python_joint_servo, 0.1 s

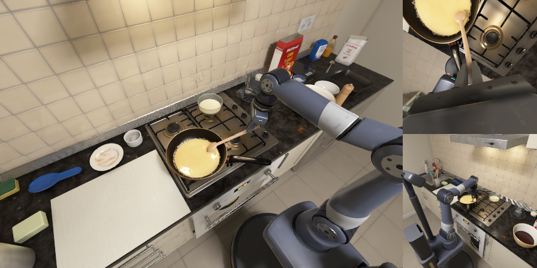R joints -10 13 73 6 88 139, 466 95 245, 9 11 -99, 78 -63 0, 12. Torso joints 467. Base. Camera 137 483 792, 56 -29 -78, -47 -88 -1
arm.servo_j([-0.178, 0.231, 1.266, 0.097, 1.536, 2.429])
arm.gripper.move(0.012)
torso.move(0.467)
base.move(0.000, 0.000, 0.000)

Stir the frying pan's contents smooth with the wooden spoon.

arm.servo_j([-0.209, 0.153, 1.352, 0.093, 1.529, 2.459])
arm.gripper.move(0.000)
